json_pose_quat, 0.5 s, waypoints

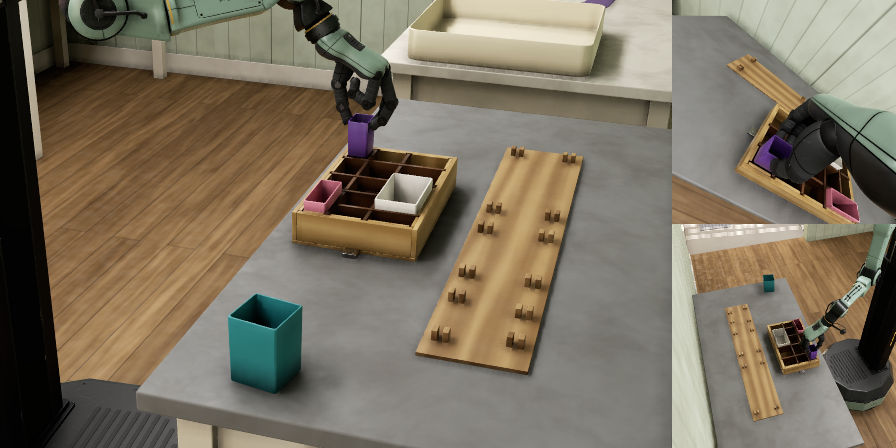R 531 213 120, 1 0 -100, 100 -10 1, 33, tips 19 29 149, 31 81 150, 8 81 150, -14 51 68. Base. Camera 838 -1557 748, -18 89 -42, 98 20 2
{"arm": {"position": [0.531, 0.213, 0.120], "rotation": [0.001, 0.740, 0.673, 0.003], "gripper": 0.033, "thumb": [0.019, 0.029, 0.149], "index": [0.031, 0.081, 0.150], "middle": [0.008, 0.081, 0.150], "ring": [-0.014, 0.051, 0.068]}, "base": [0.000, 0.000, 0.000]}

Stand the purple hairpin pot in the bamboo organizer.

{"arm": {"position": [0.531, 0.213, 0.095], "rotation": [0.000, 0.735, 0.678, 0.001], "gripper": 0.019, "thumb": [0.020, 0.046, 0.145], "index": [0.030, 0.073, 0.148], "middle": [0.008, 0.072, 0.147]}, "base": [-0.001, 0.000, 0.000]}
